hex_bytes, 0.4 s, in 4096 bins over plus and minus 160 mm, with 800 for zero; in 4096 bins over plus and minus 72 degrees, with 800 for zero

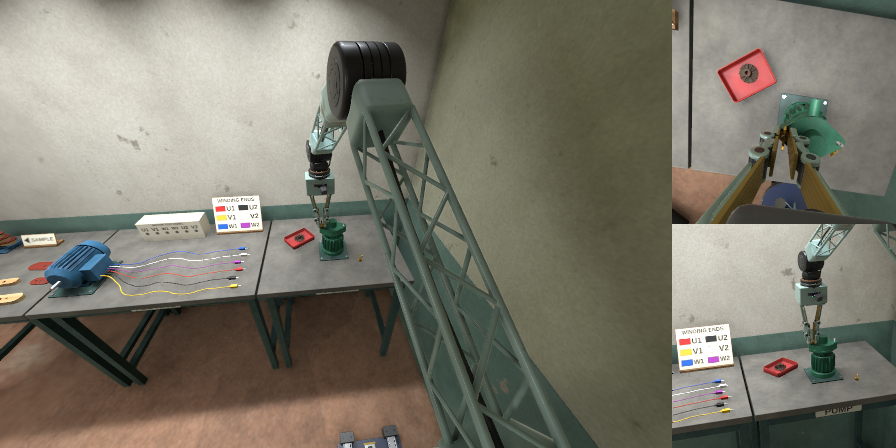R -68 614 872, 0 100 0, 99 0 12, 16. Camera 803, 0 58 81, 100 0 0

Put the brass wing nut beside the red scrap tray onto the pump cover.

8007FE8008027FF808DA7
